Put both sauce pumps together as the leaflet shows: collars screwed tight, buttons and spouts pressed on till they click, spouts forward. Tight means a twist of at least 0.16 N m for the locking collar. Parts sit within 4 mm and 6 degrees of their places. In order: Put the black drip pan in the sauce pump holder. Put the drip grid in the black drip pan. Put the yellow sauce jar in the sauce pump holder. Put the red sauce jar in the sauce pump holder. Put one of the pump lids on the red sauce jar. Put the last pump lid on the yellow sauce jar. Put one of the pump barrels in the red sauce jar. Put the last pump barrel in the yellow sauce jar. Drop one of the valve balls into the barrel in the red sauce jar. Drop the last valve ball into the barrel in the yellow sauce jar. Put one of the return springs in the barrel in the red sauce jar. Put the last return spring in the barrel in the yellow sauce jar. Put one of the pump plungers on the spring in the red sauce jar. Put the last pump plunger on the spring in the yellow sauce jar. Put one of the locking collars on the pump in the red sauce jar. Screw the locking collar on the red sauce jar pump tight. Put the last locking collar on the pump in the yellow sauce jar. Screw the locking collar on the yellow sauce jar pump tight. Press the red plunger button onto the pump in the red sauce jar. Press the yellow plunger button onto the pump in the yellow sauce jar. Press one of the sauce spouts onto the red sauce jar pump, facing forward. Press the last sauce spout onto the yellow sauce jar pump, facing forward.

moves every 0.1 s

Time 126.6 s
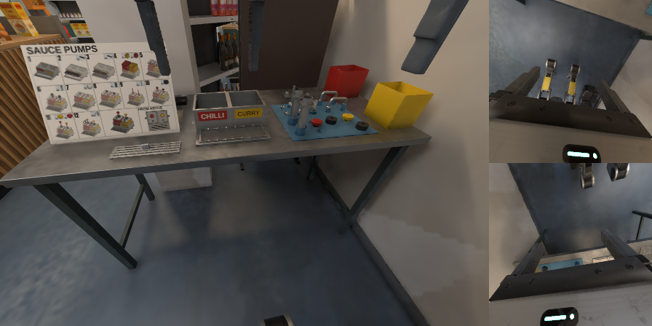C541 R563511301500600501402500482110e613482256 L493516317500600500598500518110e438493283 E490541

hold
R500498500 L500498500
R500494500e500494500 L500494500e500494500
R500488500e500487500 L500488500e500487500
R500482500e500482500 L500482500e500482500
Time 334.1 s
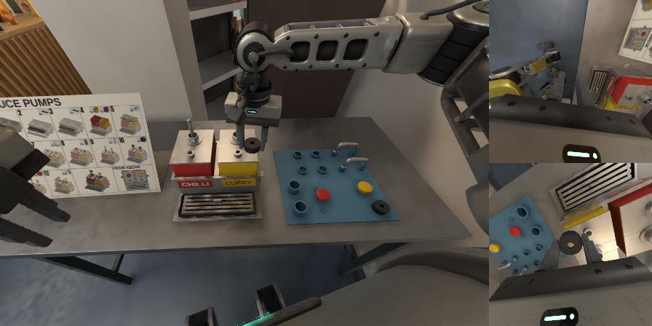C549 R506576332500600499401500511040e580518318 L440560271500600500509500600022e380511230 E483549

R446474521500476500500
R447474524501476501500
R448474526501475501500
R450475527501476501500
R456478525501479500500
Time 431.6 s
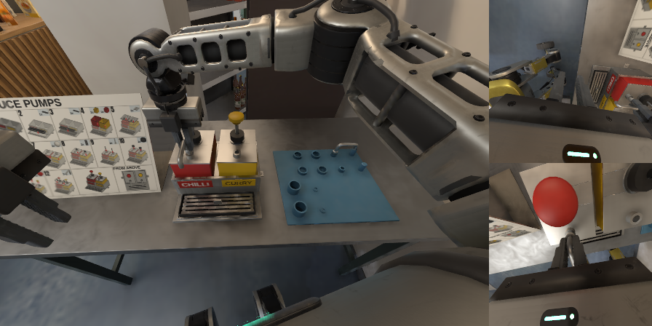C549 R467580332500600500600500501011e538517319 L440560271500600500509500600022e380511230 E483549

R500508500
R500507500
R500507500
hold
hold
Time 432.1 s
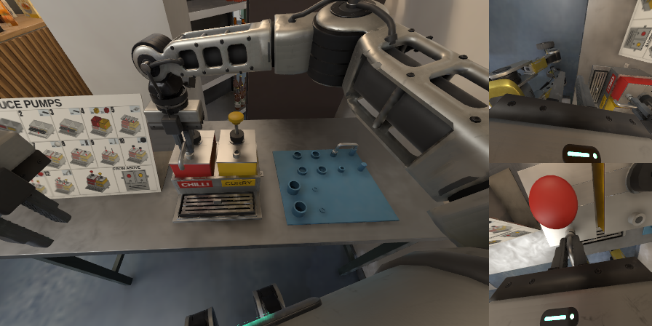C549 R467581332499600500600501501011e538518319 L440560271500600500509500600022e380511230 E483549

R500501500
R500496500
hold
R500496500
hold
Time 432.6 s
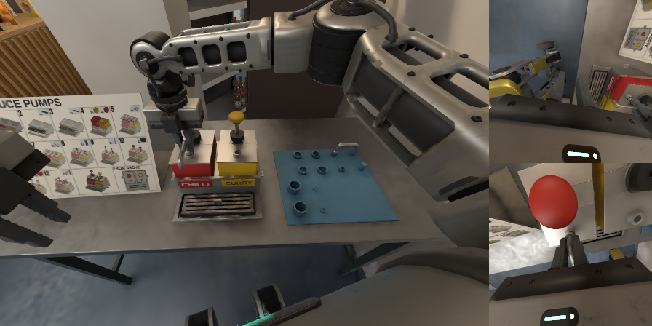C549 R467581332500600499600500501011e538518319 L440560271500600500509500600022e380511230 E483549

hold
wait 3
R500501499501499500500
R501503499501498500500
R501503500
hold
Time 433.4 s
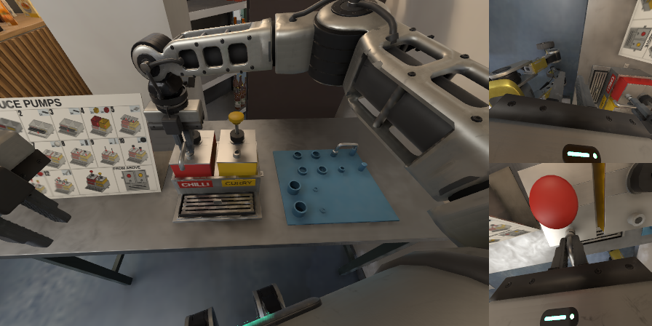C549 R467581332500600500600500503011e538518319 L440560271500600500509500600022e380511230 E483549

hold
R501501500500500499523
hold
hold
hold
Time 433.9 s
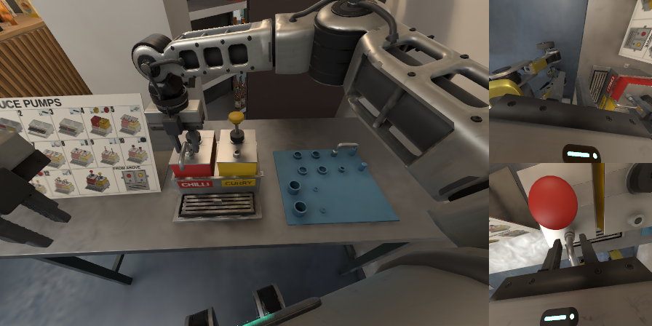C549 R467582332500600500600500503034e538518319 L440560271500600500509500600022e380511230 E483549

R500495499
R500486499
R500475500
R500467500500499500500
R506470500500497500500
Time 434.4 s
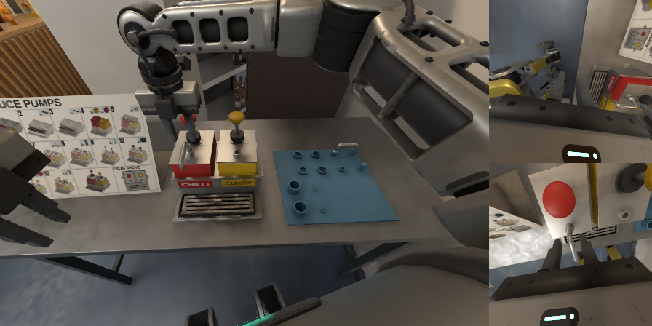C549 R467572331500600500600500503034e538513318 L440560271500600500509500600022e380511230 E483549

R516484501500495500500
R530498501500490500500
R546507501500484500500
R557511501499481500500
R560513501499480500500
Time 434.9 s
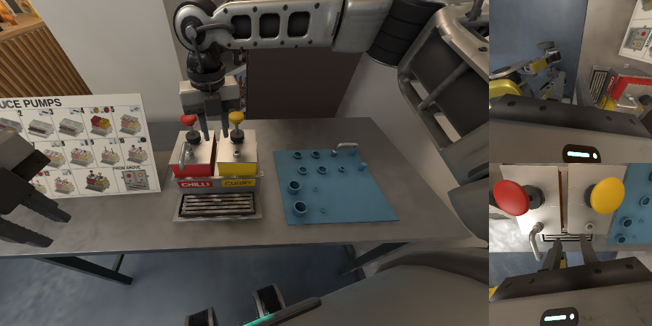C549 R490571332500600500595500530034e559512321 L440560271500600500509500600022e380511230 E483549

R560514503500479500500e559506494
R561514505500478500500e557506489
R561513507499478499500
R560513509499478499500
R559514512500478500500
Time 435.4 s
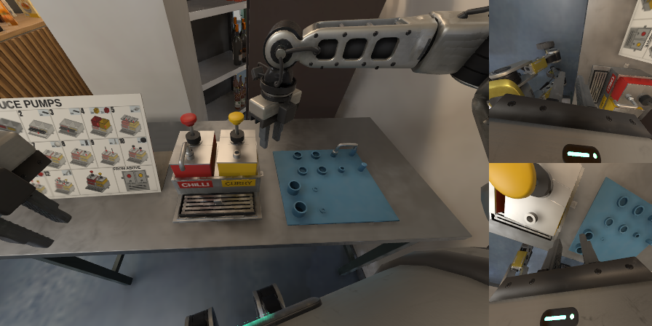C549 R524578336500600500575500566034e590517314 L440561271501600500509500600022e380511230 E483549

R559514515500479500500
R558513518500479499500
R557513521500478499500
R556513524500478500500
R555514526500478500500e518505483
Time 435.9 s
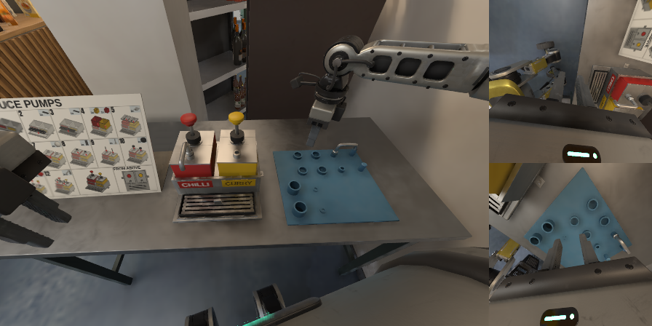C549 R556586348499600500542500591034e609524301 L440561271500600500509500600022e380511230 E483549

R554513528500478500500e511504489
R553513530500478500500e505504495
R551513531500479500500e502505498
R549512531501480499500e498504502
R541513526501483499500e496504504
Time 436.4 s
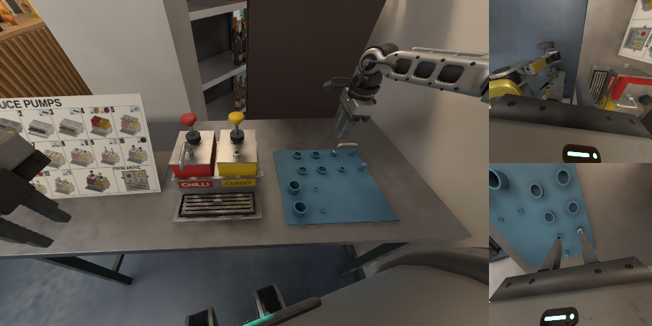C549 R584593364500600500505500600034e612526298 L440560271500600500509500600022e380511230 E483549

R528515518500487500500e494505506
R514516510500493500500
R505517504
R500513502501499499500
hold
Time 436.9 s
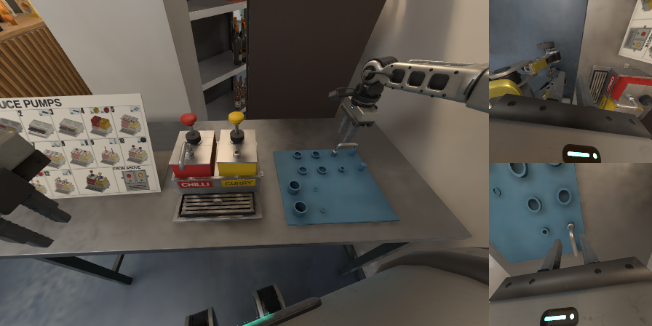C549 R590601368500600500495500600034e610529301 L440560271500600500509500600022e380511230 E483549

R499501500
hold
hold
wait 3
R501509500
R502518500500499501500
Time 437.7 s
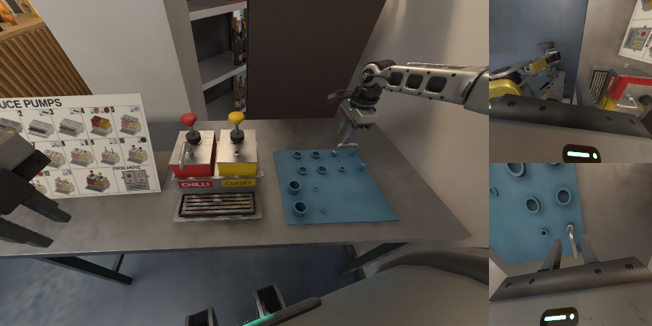C549 R590602368500600500495500600034e610529301 L440560271500600500509500600022e380511230 E483549

R502527500
R500531500
R499526500
R500517500
R500508500
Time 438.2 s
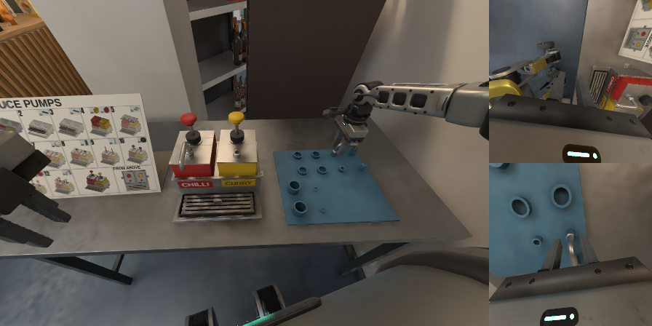C549 R591616368500600500495500600034e607534303 L440560271500600500509500600022e380511230 E483549

hold
hold
R500499500500500499466
hold
hold
hold
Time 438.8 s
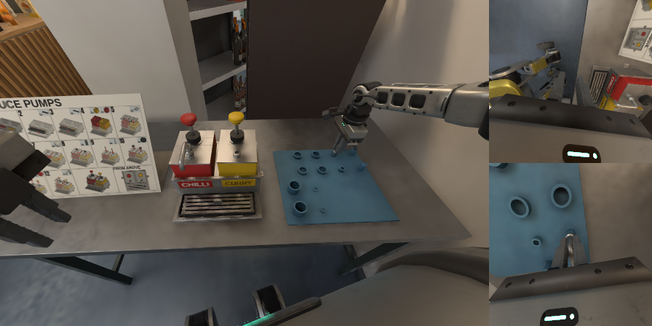C549 R591616368500600500494500600011e607534303 L440560271500600500509500600022e380511230 E483549

R500499500
R500492500
R500481500
R497467499500501500500
R493456497500503500500
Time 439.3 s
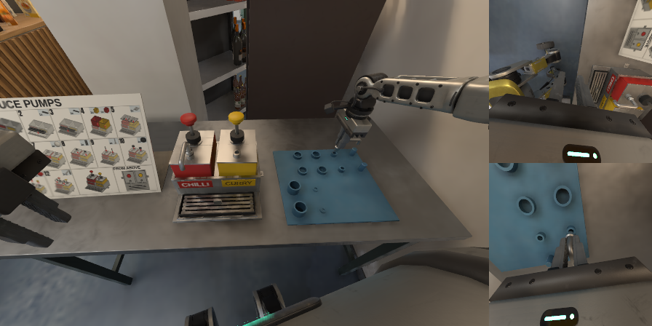C549 R590608368500600500495500600011e609532302 L440560271500600500509500600022e380511230 E483549

R483455493500508500500
R472461489499514500500e504484496 Le500500500
R460470484499520500500
R451478480500524500500
R448482479500526500500
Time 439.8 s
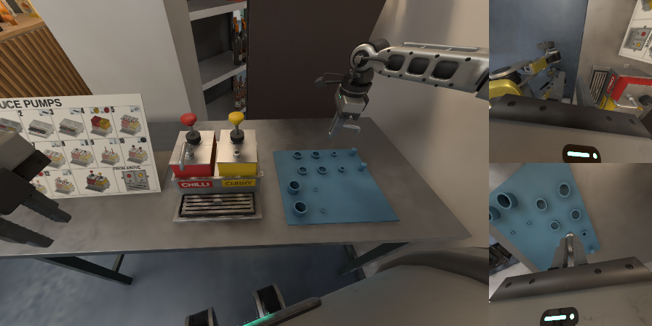C549 R572589361500600501525499597011e611525300 L440560271500600500509500600022e380511230 E483549

R447483479499527500500
R447483479499527501500
R447483479500527501500e484489513
R447484479500527500500
R447484479500527500500
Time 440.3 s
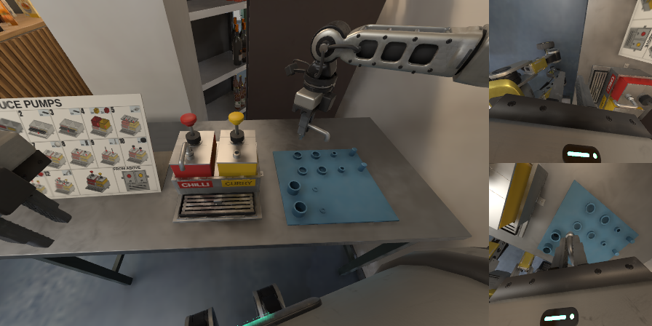C549 R543579349500600500569500572011e602520307 L440561271500600500509500600022e380511230 E483549

R447483478500527500500
R448483478500527500500
R448483479500527500500e464485516
R448484480500526500500e461483514
R451485481500524500500
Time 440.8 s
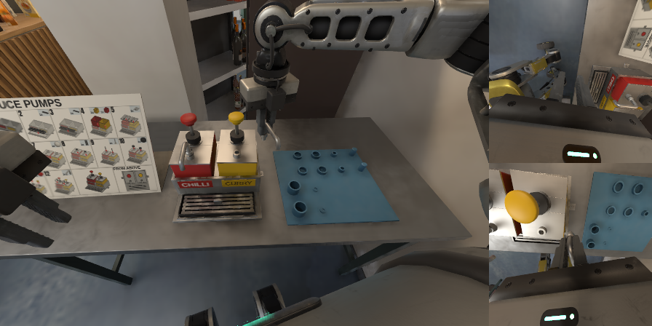C549 R514570337501600500595499530011e583513316 L440561271500600500509500600022e380511230 E483549

R458487483500522501500
R470496488500516501500
R482506493500509501500
R492513497499504500500
R498514499
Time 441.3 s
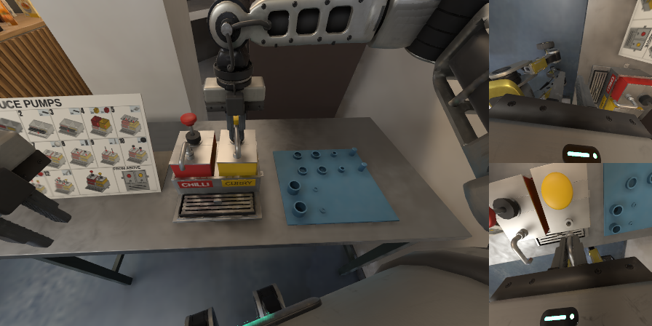C549 R500569331500600500600500505011e571511319 L440560271500600500509500600022e380511230 E483549

R500509500
R501503500
hold
hold
hold
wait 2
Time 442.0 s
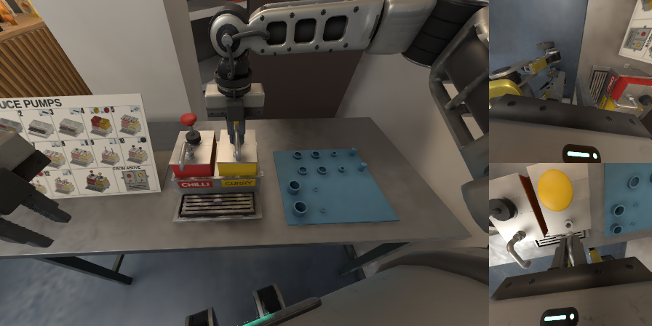C549 R500572331500600500600500505011e571512319 L440560271500600500509500600022e380511230 E483549

R499505504500502500500
R498510507500504500500
R498512506
R499512503501502500500
R499509501
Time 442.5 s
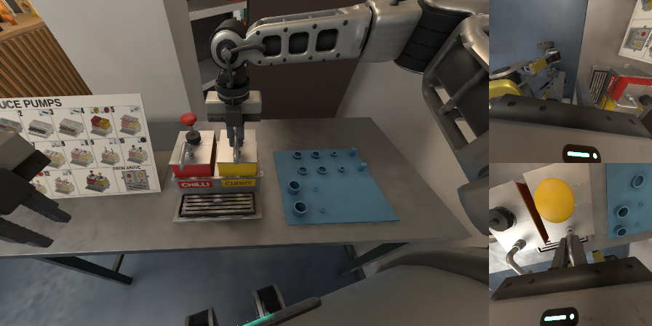C549 R499578333500600500600500500011e569514320 L440560271500600500509500600022e380511230 E483549

R499505500
R500504500
R500505500
R500504500
hold
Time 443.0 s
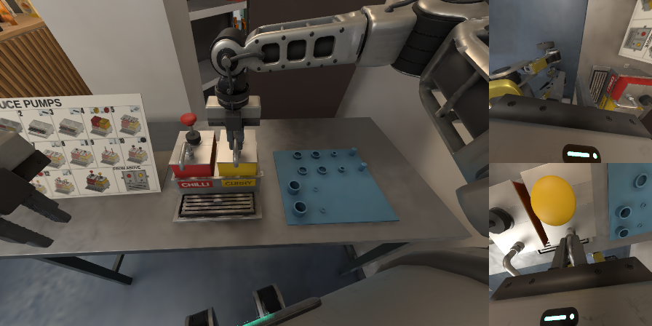C549 R499580333500600500600500500011e569516320 L440560271500600500509500600022e380511230 E483549

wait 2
R500503500
R500507500
R500508500
R500508500
hold
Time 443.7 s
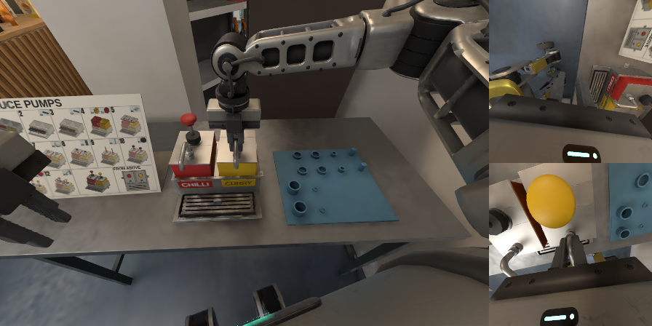C549 R499581333500600500600500500011e569517321 L440560271500600500509500600022e380511230 E483549

hold
hold
R499502500
R499497500
R499496500
R499496500500500500500
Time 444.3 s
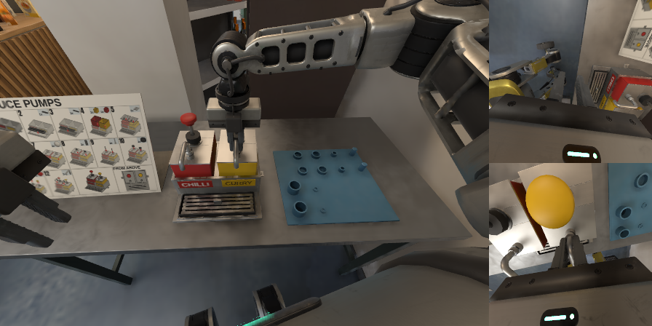C549 R499581333501600500600499500011e569516320 L440560271500600500509500600022e380511230 E483549

hold
hold
R500498500
hold
hold
hold
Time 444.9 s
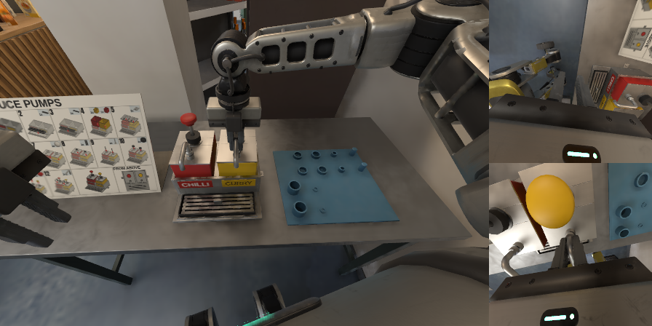C549 R499581333500600499600500500011e569516320 L440560271500600500509500600022e380511230 E483549

R500501499501499500500
R501503499501498500500
R501503499
R501502500500499500500
hold
hold
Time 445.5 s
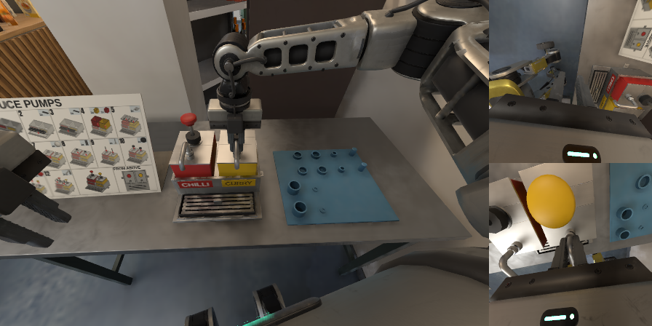C549 R499581333499600500600501502011e570517320 L440561271500600500509500600022e380511230 E483549

R500501500500499499533
hold
hold
hold
R500496500
